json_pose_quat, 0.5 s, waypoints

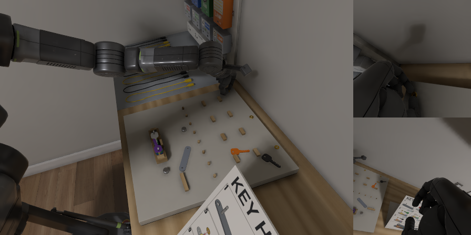R 299 46 563, 0 0 -100, 100 0 0, 11, tips 18 29 106, 17 65 108, 6 44 74, -10 40 66, -21 39 60. L 607 426 21, 0 1 -100, -57 -82 0, 1, tips 18 -34 106, 18 -57 108, 6 -43 64, -10 -41 57, -22 -42 52. Base. Camera 472 -204 533, -8 71 -70, 99 -1 -12
{"right": {"position": [0.299, 0.046, 0.563], "rotation": [0.000, 0.707, 0.707, -0.002], "gripper": 0.011, "thumb": [0.018, 0.029, 0.106], "index": [0.017, 0.065, 0.108], "middle": [0.006, 0.044, 0.074], "ring": [-0.010, 0.040, 0.066], "little": [-0.021, 0.039, 0.060]}, "left": {"position": [0.607, 0.426, 0.021], "rotation": [0.003, -0.954, 0.300, 0.003], "gripper": 0.001, "thumb": [0.018, -0.034, 0.106], "index": [0.018, -0.057, 0.108], "middle": [0.006, -0.043, 0.064], "ring": [-0.010, -0.041, 0.057], "little": [-0.022, -0.042, 0.052]}, "base": [0.000, 0.000, 0.000]}

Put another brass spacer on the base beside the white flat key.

{"right": {"position": [0.298, 0.046, 0.563], "thumb": [0.018, 0.028, 0.106], "middle": [0.006, 0.044, 0.075], "ring": [-0.010, 0.041, 0.066], "little": [-0.020, 0.039, 0.060]}, "left": {"position": [0.529, 0.359, 0.075], "rotation": [0.004, -0.862, 0.507, 0.001], "gripper": 0.000, "thumb": [0.018, -0.040, 0.103], "index": [0.020, -0.050, 0.105], "middle": [0.006, -0.044, 0.063], "ring": [-0.010, -0.041, 0.056]}}
